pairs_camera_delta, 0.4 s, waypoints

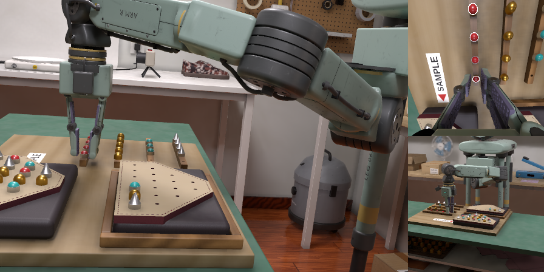R -214 18 806, -9 97 21, 99 7 12, 20. Camera 258, 9 -97 -21

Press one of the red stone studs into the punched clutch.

position x=+0 y=+0 z=+0 rotation rx=+0.0 ry=-0.1 rz=-0.3 grip=-20
